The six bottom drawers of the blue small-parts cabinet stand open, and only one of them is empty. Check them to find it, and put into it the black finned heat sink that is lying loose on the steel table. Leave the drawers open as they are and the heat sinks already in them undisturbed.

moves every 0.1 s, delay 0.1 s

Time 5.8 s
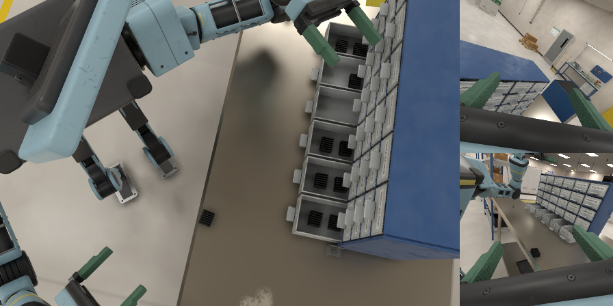C574 R450703249567507574570460440110e369752244 L554649337556507418425463445110e534715412

hold
L497505495
L493512489501500501496
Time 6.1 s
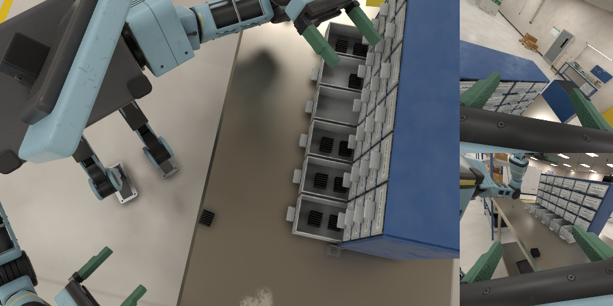C574 R450703249567507574570460440110e369752244 L554649337556507418425463445110e534715412

L487521481505500503500
L481530474509500506496
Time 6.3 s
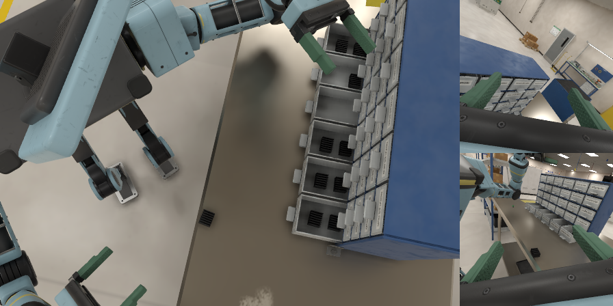C574 R450703249567507574570460440110e369752244 L552652333556509418425462445106e534716412

L477534471512500508500
L476533473513501509495
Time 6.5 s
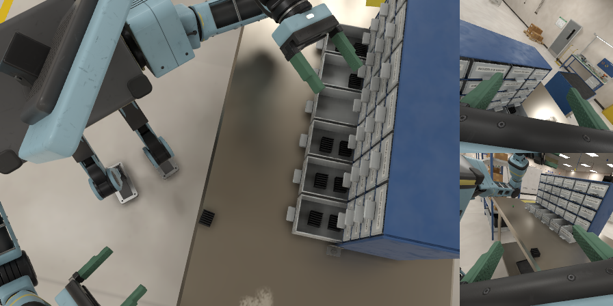C574 R450703249567507574570460440110e369752244 L547660327556519419428463442102e533713414

L477533477515500509500
L477533478516499510494e473424524
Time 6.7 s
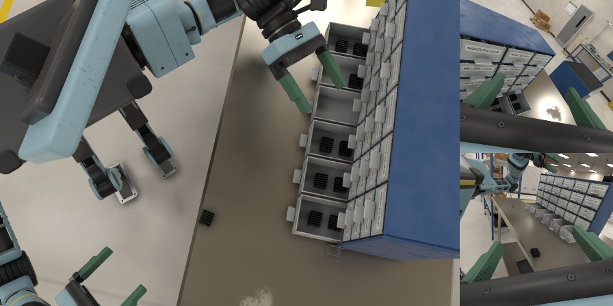C574 R450703249567507574570460440110e369752244 L542667321554530421430464438097e531703420

L475532478515498509500
L473533475515497507494
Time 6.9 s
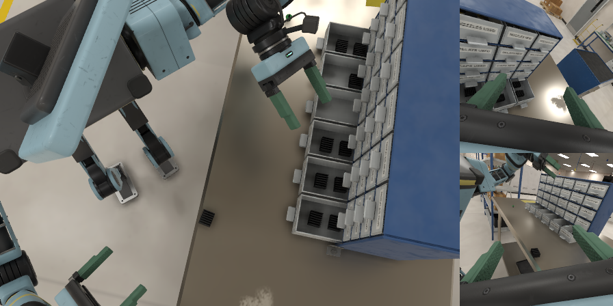C574 R450703250567507574570460440110e369752244 L538674317552543427434467433091e525686425

L472534474513495504500
L470534474509495501494
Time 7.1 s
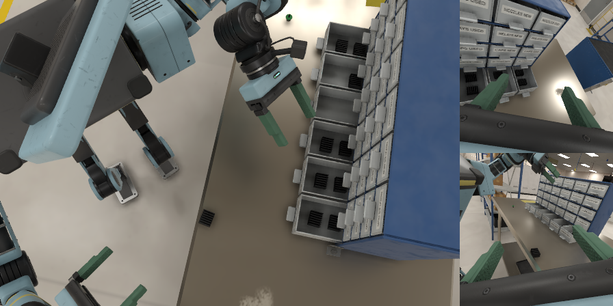C574 R450703249567507574570460440110e369752244 L532681311553553434437472427085e519670423

L469533475506495499500
L469533475504494497495e484455448
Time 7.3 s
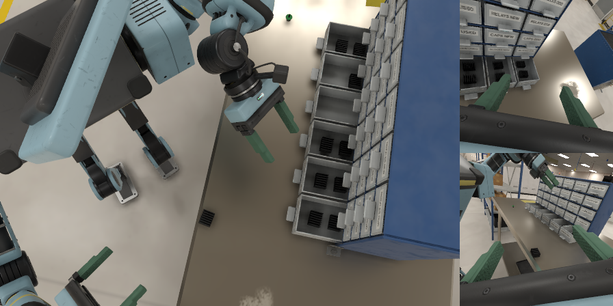C574 R450703249567507574570460440110e369752244 L525689305556557440441476423079e515656416

L469533476504494497500e493469438
L469533476505494497496e501482430
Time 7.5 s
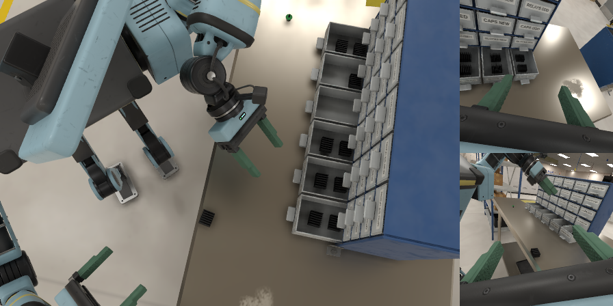C574 R450703249567507574570460440110e369752244 L519696300560557445444481419074e511646404

L472530479504495498500e503493434
L477525484504496500500e503501445
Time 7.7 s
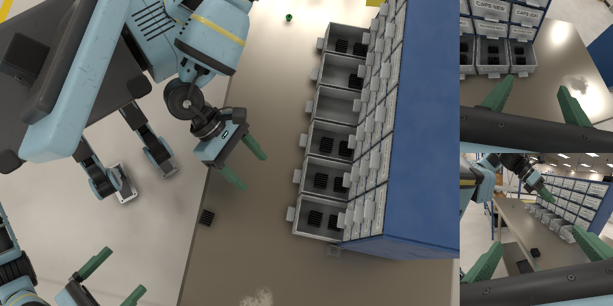C574 R450703249567507574570460440110e369752244 L512703295564558450448485416070e511641389

L480521487504496500500e509512450
L482519489503497500497e518524453
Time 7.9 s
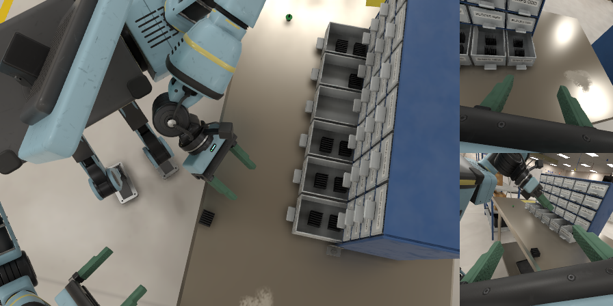C574 R450703249567507574570460440110e369752244 L507708292566559454451487414070e511641376

L486515491503498501500e520529463
L490511493502498501500e518529470
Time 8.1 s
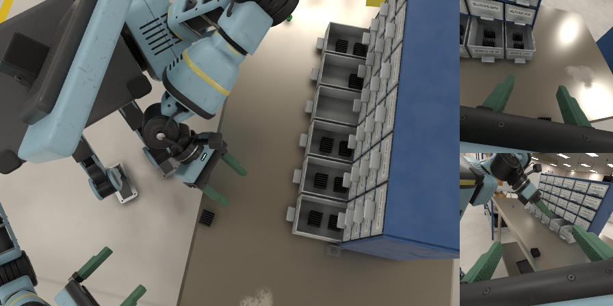C574 R450703249567507574570460440110e369752244 L503712289566561456452489413067e515646365

L491510495502498500500e517533471
L491510494e518542469
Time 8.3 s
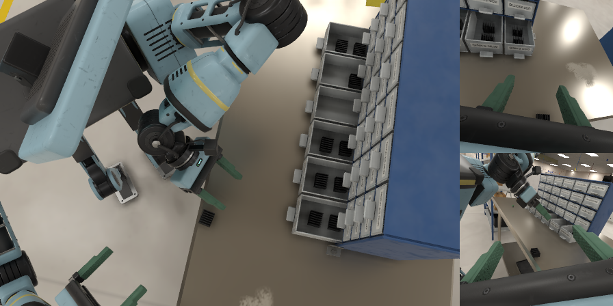C574 R450703249567507574570460440110e369752244 L501714288567562459454491412067e519653359

L491510493501499500500e520552468
L493508495501499500500e518561469
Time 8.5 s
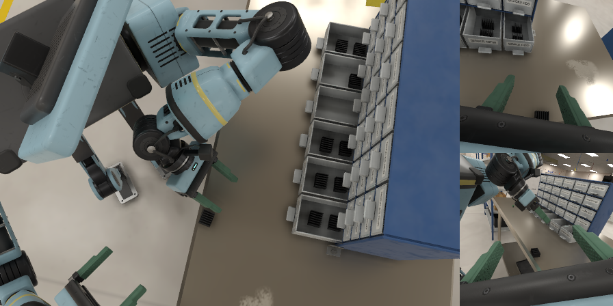C574 R450703249567507574570460440110e369752244 L499717287567562460455492411067e523661352

L497506498501499500500e512551478
Le505523492
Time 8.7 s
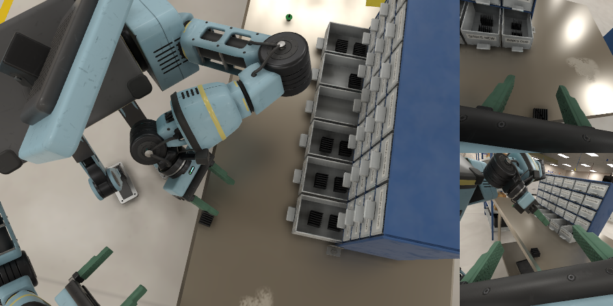C574 R450703249567507574570460440110e369752244 L497718286567563462456493411067e527675345

hold
hold
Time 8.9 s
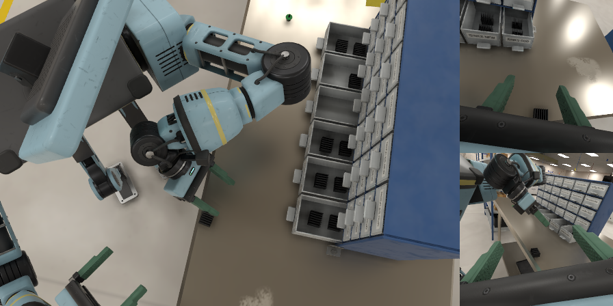C574 R450703249567507574570460440110e369752244 L498719286568563462456493410067e528681343

L500500500500501500500
L500501498500504500500e501494506
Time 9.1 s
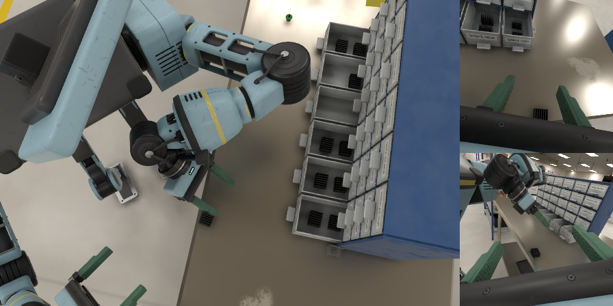C574 R450703249567507574570460440110e369752244 L498719286568563462456493411067e528681343

L499502497501508500500e503489512
L498504495501513500500e504488517
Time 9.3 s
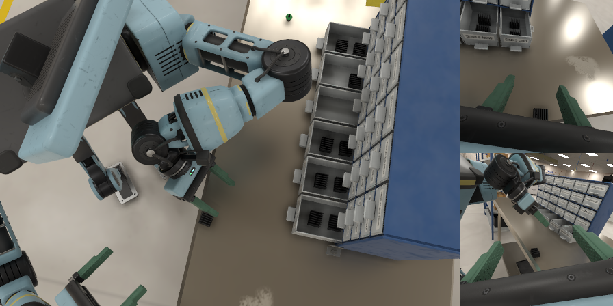C574 R450703249567507574570460440110e369752244 L498719285566563459452493412067e529680344

L498505494501516500500e506491521
L498505493501517500500
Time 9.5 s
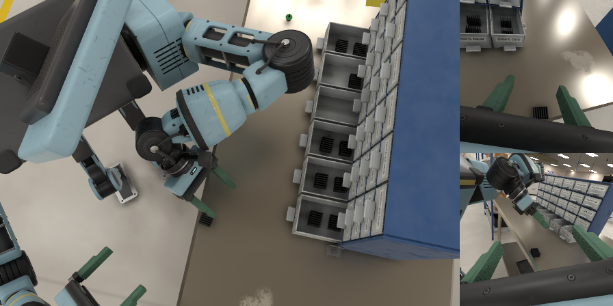C574 R450703249567507574570460440110e369752244 L497720284561563453443494418067e529677348

L498506493501518500500
L498506492501518500500
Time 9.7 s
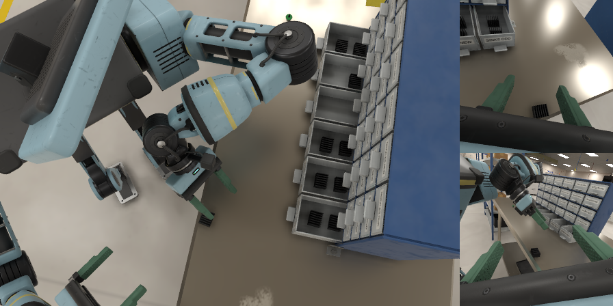C574 R450703249567507574570460440110e369752244 L497721282555564445433495426067e531676352

L498506492501518500500
L498506492501517500500e510514519
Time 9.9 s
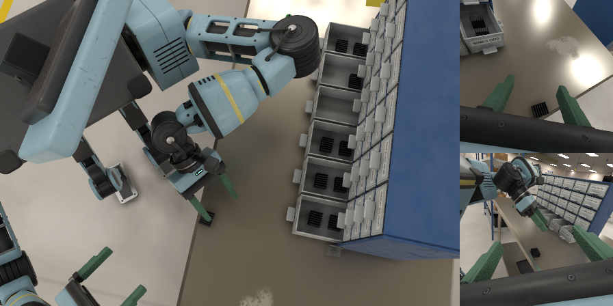C574 R450703249567507574570460440110e369752244 L496722280547564439423495436067e533678357

L498507493501517500500
L497508494500518500500
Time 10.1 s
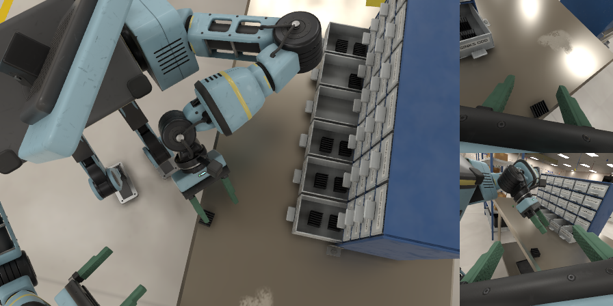C574 R450703249567507574570460440110e369752244 L496724279538565434416496447067e535681361

L497508496500518500500
L497509498501518500500
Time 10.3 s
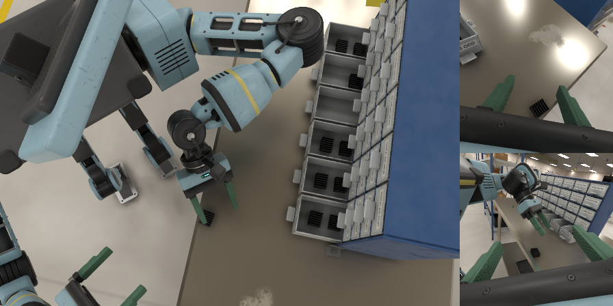C574 R450703249567507574570460440110e369752244 L495726278529565430409496459067e537684365

L496509500501518499500
L495510502501517499500e505513520
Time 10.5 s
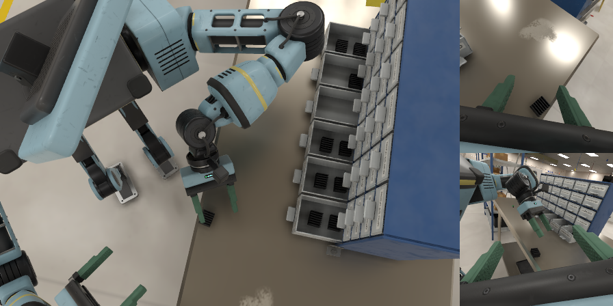C574 R450703249567507574570460440110e369752244 L495728277520565427404497472067e538686370

L494510503500517500500e504515520
L493510504500518500500
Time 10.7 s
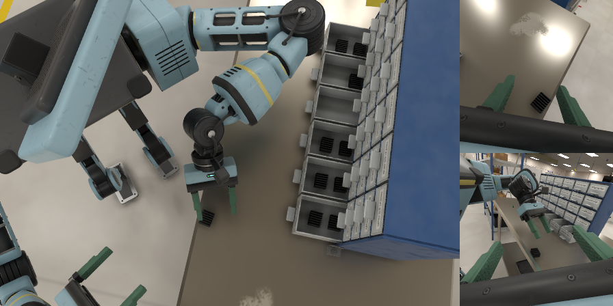C574 R450703249567507574570460440110e369752244 L494730278511566425401498484067e539689375

L493511505501518499500
L493510505501517499500
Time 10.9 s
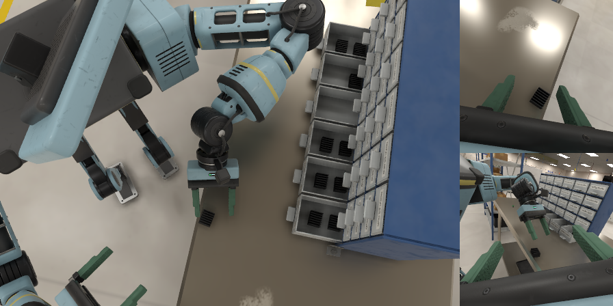C574 R450703249567507574570460440110e369752244 L492732279500566425400498498067e540691379

L493510504501517500500
L493510504501517499500
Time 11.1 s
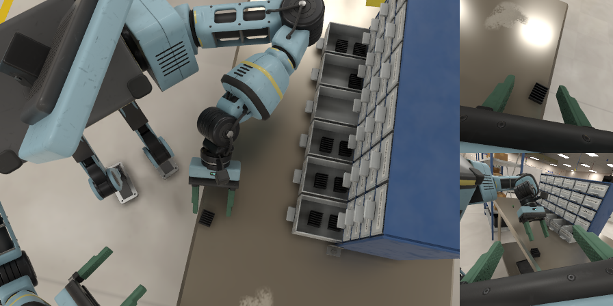C574 R450703249567507574570460440110e369752244 L490735280491566426401499511067e540692382

L494509504500517499500
L495507503500514500500e500506505
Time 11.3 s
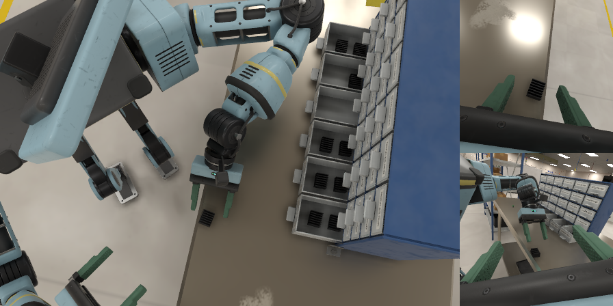C574 R450703249567507574570460440110e369752244 L489737281482567428403500524067e540693384

L497505502500510500500
L498503501
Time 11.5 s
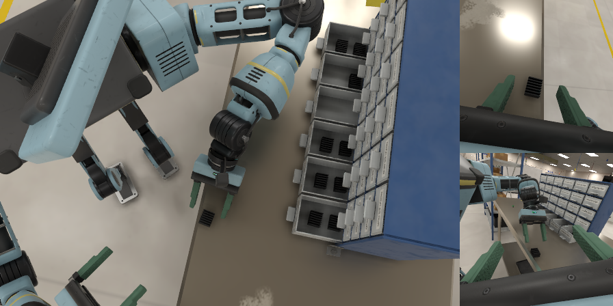C574 R450703249567507574570460440110e369752244 L488738281475567430406499533067e540694386

L499501500
hold
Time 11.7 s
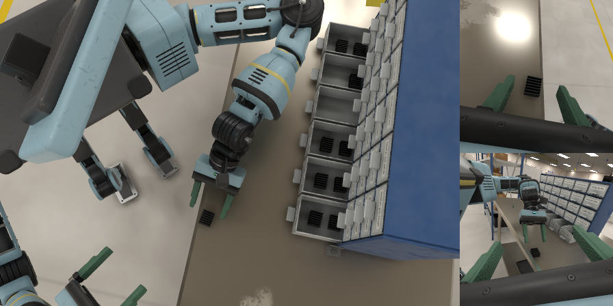C574 R450703249567507574570460440110e369752244 L488739281474567431406500535067e540694386

hold
L499507496
